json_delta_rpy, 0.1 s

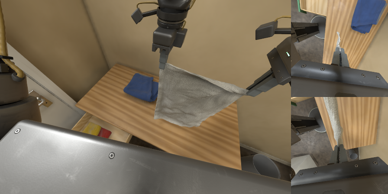R 352 -253 1312, 0 0 -100, 97 -23 0, 5. L 413 14 1313, 0 0 -100, 97 -23 0, 3. Base. Head 12 56. Camera 120 15 1533, 55 12 -83, 21 -98 0

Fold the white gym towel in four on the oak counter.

{"right": {"position": {"x": -1.2, "y": 0.8, "z": -7.0}, "grip": 0.00}, "left": {"position": {"x": -2.0, "y": -0.4, "z": -7.0}, "grip": 0.00}}
